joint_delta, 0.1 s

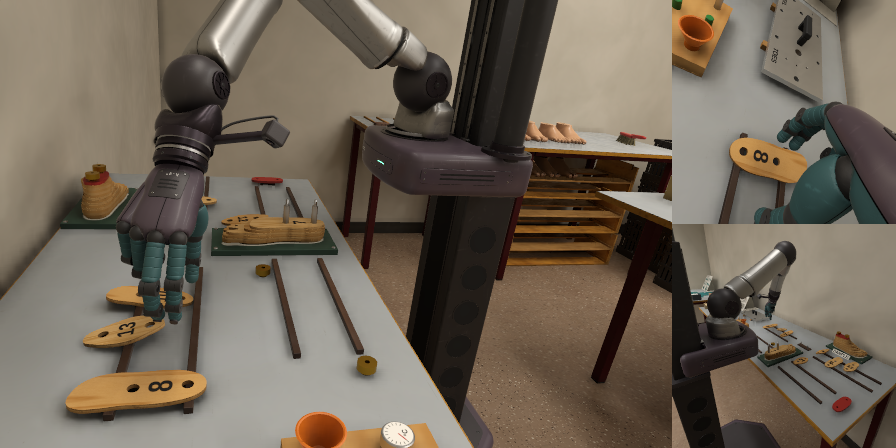R joints -8 59 44 84 -31 22 -23, 498 419 108, 0 -2 -100, 26 96 -2, 68, tips 15 6 124, 24 88 125, 6 88 125, -10 40 66, -21 39 60. Torso joints 696. Base. Camera 458 899 378, -25 -90 -35, -97 23 10

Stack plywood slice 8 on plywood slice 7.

R494669612321474643275501t500500500i500500500m500500500r500500500l500500501 B500500500
